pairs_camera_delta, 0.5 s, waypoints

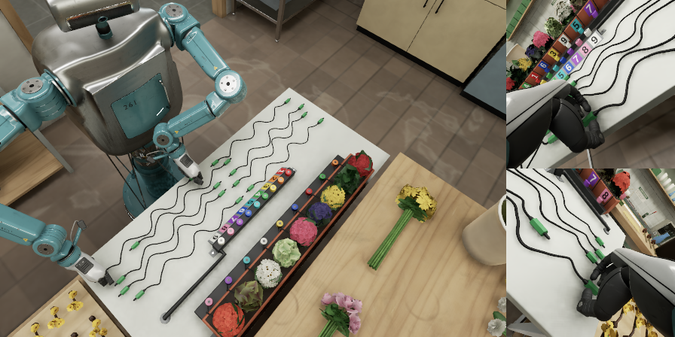R -486 348 1036, -9 53 84, 82 52 -24, 11, tips 18 29 106, 18 66 107, 6 44 74. L -231 42 1228, -2 46 89, -82 -52 25, 11, tips 17 -28 106, 18 -66 108, 6 -43 74. Base. Camera 1945, 5 -50 -87

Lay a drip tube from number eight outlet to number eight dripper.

R: position x=+0 y=+1 z=+3 grip=+1 thumb thumb_x=+0 thumb_y=+0 thumb_z=+0 index index_x=+0 index_y=+0 index_z=+0 middle middle_x=+0 middle_y=+0 middle_z=+0 | L: position x=+0 y=+1 z=+2 rotation rx=-0.1 ry=+0.0 rz=+0.0 grip=+1 thumb thumb_x=+0 thumb_y=+0 thumb_z=+0 index index_x=+0 index_y=+0 index_z=+0 middle middle_x=+0 middle_y=+0 middle_z=+0 | base forward=+0 left=+0 turn_left=+0.0
